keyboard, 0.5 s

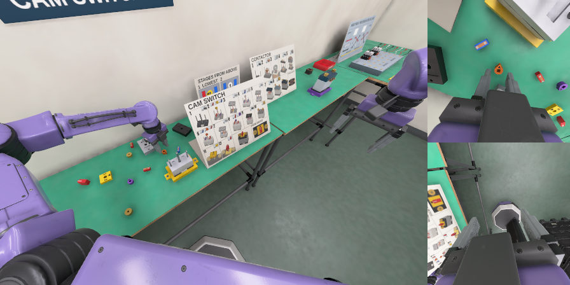R 426 329 289, 0 100 0, 65 0 -76, 94. L -247 539 415, 0 100 0, -50 0 -87, 35. Base. Camera 587, 0 77 63, 100 0 0

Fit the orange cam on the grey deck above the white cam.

L> f32 s1 q1
